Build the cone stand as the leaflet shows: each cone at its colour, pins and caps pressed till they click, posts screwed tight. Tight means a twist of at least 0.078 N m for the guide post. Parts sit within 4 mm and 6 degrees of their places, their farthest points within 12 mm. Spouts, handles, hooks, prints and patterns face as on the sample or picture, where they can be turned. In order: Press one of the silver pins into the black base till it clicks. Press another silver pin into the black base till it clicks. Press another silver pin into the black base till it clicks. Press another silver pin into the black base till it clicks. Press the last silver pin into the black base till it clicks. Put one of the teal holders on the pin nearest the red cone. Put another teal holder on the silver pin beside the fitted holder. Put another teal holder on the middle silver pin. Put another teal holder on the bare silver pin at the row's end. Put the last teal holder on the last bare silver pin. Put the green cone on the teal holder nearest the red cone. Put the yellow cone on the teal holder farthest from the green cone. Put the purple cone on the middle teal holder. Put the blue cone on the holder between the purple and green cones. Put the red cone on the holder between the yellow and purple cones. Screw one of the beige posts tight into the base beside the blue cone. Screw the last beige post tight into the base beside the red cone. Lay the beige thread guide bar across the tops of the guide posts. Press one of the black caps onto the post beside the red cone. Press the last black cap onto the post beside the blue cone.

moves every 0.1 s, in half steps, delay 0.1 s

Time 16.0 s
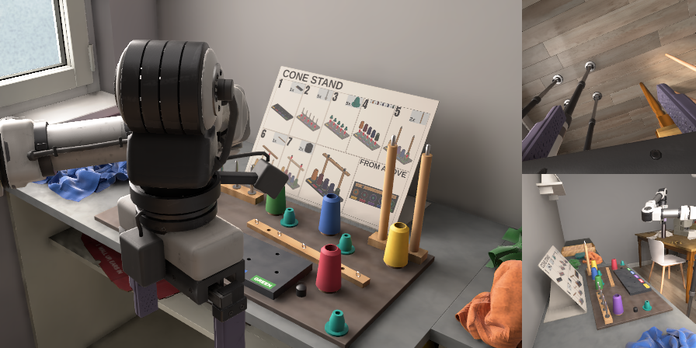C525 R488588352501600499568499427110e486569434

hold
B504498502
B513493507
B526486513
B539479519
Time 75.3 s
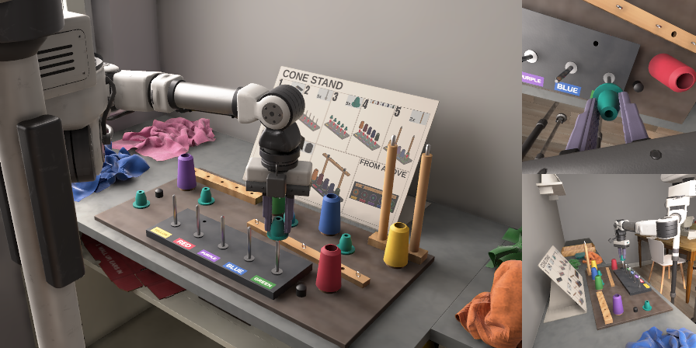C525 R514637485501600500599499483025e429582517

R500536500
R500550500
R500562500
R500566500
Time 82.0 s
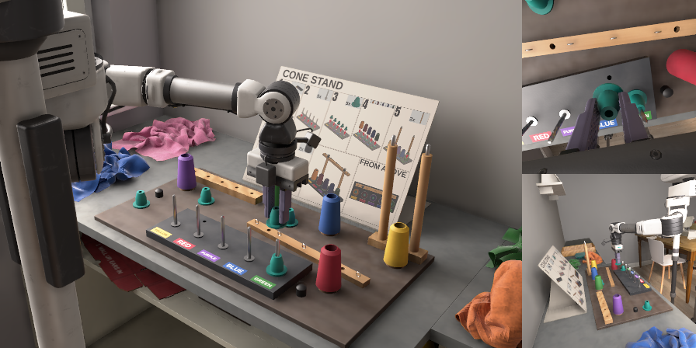C525 R511639500501600501577500437024e422579517

R452498484
R475512491
hold
hold
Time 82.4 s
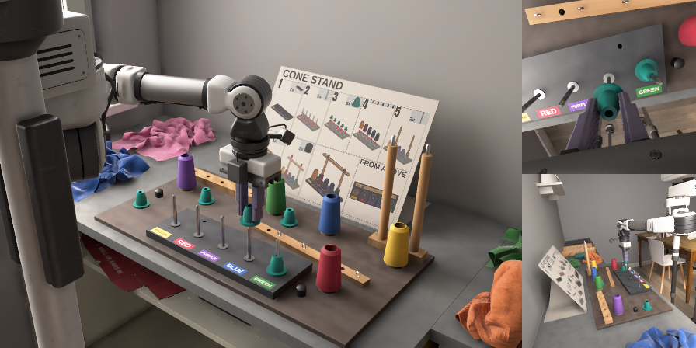C525 R501637496501600501577500437024e412578514

hold
R500512500
R500528500
R500546500
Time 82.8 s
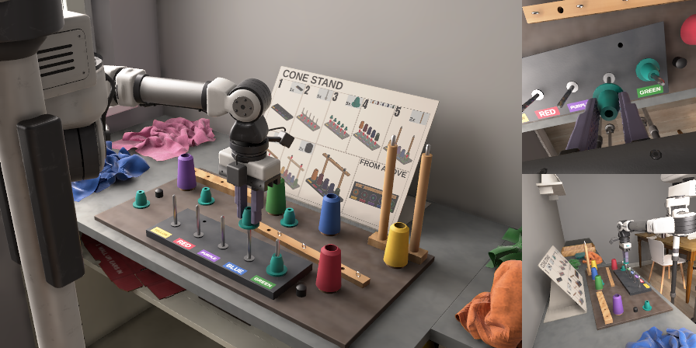C525 R501639496501600500577500437024e412579514

R500558500
R500564500
R500564500e501534496
R500550500e501530496
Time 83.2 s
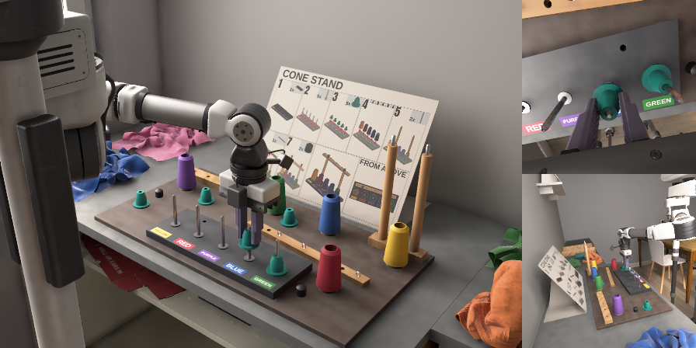C525 R501651496501600500577500437024e412584513

R499534499e501522496
R500516500
hold
R500500500
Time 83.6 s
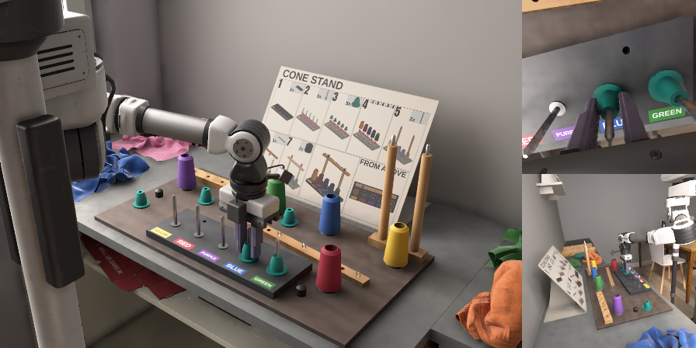C525 R500657496501600500577500437024e412588513

hold
R500500500500500500511
hold
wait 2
R500498500
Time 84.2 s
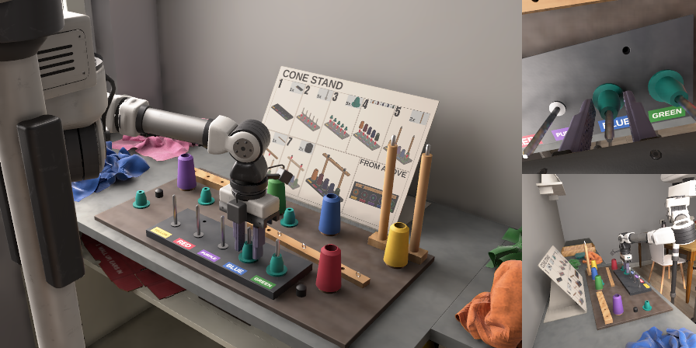C525 R500657496501600500577500437035e412588513

R500482500
R500462500
R500446500
R501440501
